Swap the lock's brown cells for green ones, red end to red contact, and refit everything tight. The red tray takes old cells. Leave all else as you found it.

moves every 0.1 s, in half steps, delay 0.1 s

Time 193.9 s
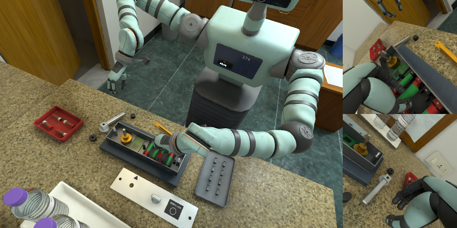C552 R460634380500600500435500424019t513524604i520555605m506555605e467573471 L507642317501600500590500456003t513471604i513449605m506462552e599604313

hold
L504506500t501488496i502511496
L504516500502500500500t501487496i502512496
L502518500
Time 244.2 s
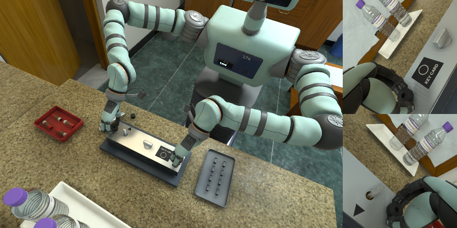C552 R461641339501600500441501419021t512523604i520556605m505556605e460579430 L521641311501600500573499568021t513477604i520443605m505444605e610590308

R502496500502618502500 L504496500502618500500
R502496500502618502500t502509498i499496499m500497499 L502496500502618502500t499493499i499506499m501504499
R502496502502614502500t501504500i500499500m500499500 L502496500502614502500t500497499i499503499m500502499
R502496502502604502500t501500500i500501500m500501500e561476408 L502496502502606502500t500501500i500499500m499500500
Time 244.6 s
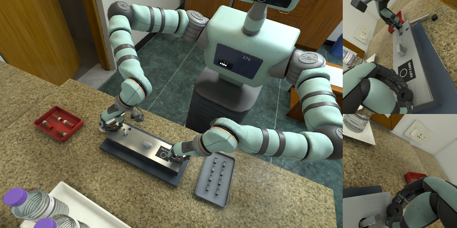C552 R461641339501600499400501496022t512522604i520556605m505556605e467574411 L521641311502600499599498486022t512477604i521443605m505443605e616598307

R502496502502536500500t500499500i500502500m500502500e534480455 L502496502502536502500m500499500
R504496502502448500500t500499500i500502500m500502500 L502496502500446502500t500502500i500499500m500498500
R504494504500400500500t500498500i500503500m500502500 L502496504498398500500t500503500i500498500m500497500
R502494504500386500500t500497500i500504500m500503500 L502496506500386500500t500504500i500497500m500497500
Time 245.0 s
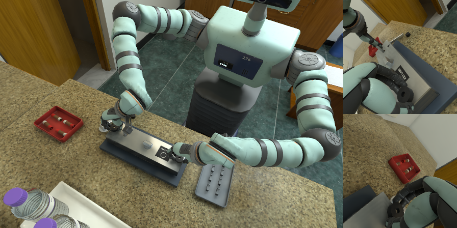C552 R461641339500600500402500518025t511520605i520558605m505558605e472570404 L521641310501600500593499463025t513478604i521440606m505441605e614600307

R500498502500384500500 L502496504500384502500
R500498502500384500500t501498500i500501500 L500496502500384502500m500499500
R500498502500384500500i500501500 L498496502500386502500t500502500i499500500
R500498502500388498500 L500496502500388502500m501500500
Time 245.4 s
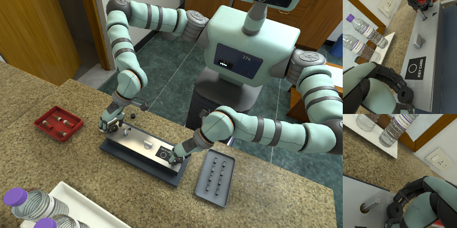C552 R462641339500600501423501436031t511518605i520561605m505561605e462576425 L521641311501600500587499548031t512482604i521438606m505438605e614589307

R500496502498394498500 L502496502500392502500
R500494500498400500500 L502496502500398500500
R498496500498402500500t501506500i500496500m500496500e492548496 L502496502500400498500t500496500i500506499m500504500
R500498500500396498500m500495500 L502496502500396498500m500505500
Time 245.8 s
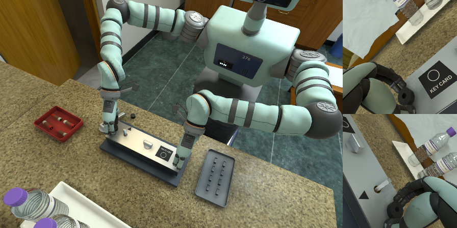C552 R461641340499600501494501400032t512517605i520562605m505561605e459580434 L521641311499600501524500597032t512483604i520438606m505438605e598581314

R502496500498426498500i500496500m500495500 L502496502498426498500t500496500i500505500m500505500
R504496498498510500500t500501500i499500500m501500500 L504496502498510498500t501500500i500499500m500500499
R506496500500578502500t500505498i500499499m500499499 L506496502500578500500t501496499i499500500m500500499
R510492502500598500500t500509497i499496499m500497498 L508496502502598500500t501492498i500502499m500502499
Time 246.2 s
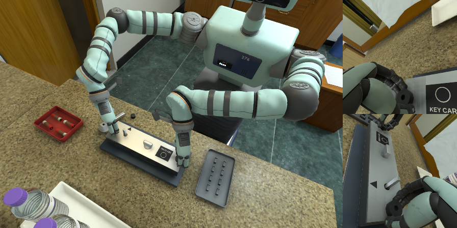C552 R460641339500600501533501406024t513522605i520559605m505557605e458586433 L520641311500600499485501599025t512480604i520443605m505443605e589577321

R508494500498598500500t501510497i500495499 L504496502502600500500t501490498i500504499m500504499
R502496500498602500500m500495498 L502498500500604500500
R502496500500608500500t503509498 L502498500500610500500t500492499i499506499m500504499
R502496498500614500500 L502498502502614500500
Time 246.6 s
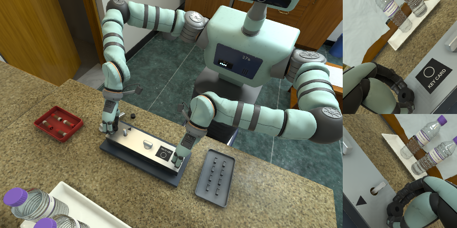C552 R461641340501600501459501409022t511523604i520558605m505558605e459579433 L521641311501600500557500582022t514478604i520443605m505443604e606586310

R502496498500616502500t503509498e525482409 L502498502502616500500
R502496500502618502500 L502498502502618502500m500505499
R502496500502618502500t503508498m500497499 L502498500502618502500t500494498m500504499
R502496500502614502500t501504500i500499500m500499500 L502498500502614502500t500498499i500502499m500502499
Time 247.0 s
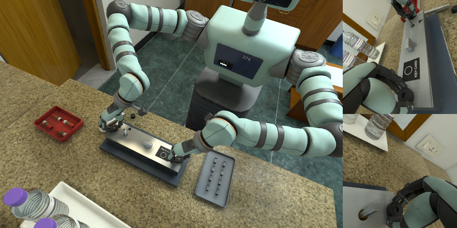C552 R461641340502600499404501474022t511523604i520557605m506557604e464575416 L521641311501600499600499508022t513477604i520442605m505443605e617595306

R502496500504604502500t499500500i500501500m500501500e564476404 L502498502502606502500t500501500i500499500m500500499
R502494500502534502500t500499500i500502500e534478457 L502498504502536502500m500499500
R502494502500446502500t501499500i500503500m500502500 L502498504500446500500t500502500i500499500m500498500
R502494506500400500500t501498500i500503500m500502500 L504494504498398500500t500502500i500498500m500497500
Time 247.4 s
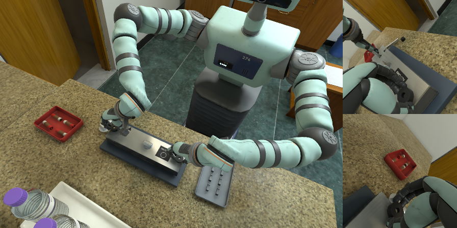C552 R461641339500600500406500534025t510521604i520558605m506558605e474570401 L521641310500600500586500449024t513478604i520441605m505442604e612601308

R502496504500388500500i500501500m500502500 L502494504500386502500t500503500i500498500
R500496502500384500500 L500496504502384502500m500498500
R500498500500384500500t501498500i500501500 L500498502502384502500m500499500
R500498502500386500500t501498500m500501500 L500496502500386502500t500502500m500500501
